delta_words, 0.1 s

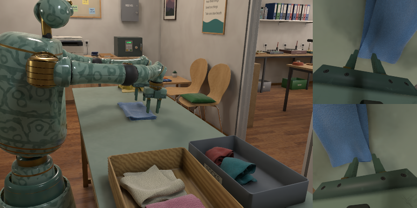R -10 430 1372, -11 99 -1, 94 10 32, 41. L -86 431 1611, -9 100 -3, -94 -9 -33, 40. Base. Camera 469, 1 28 96, 100 -2 0

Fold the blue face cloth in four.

R up 24 tipaway 1 tipright 3 open 3 L right 1 up 25 away 1 tipaway 1 tipright 3 open 2 B500500500
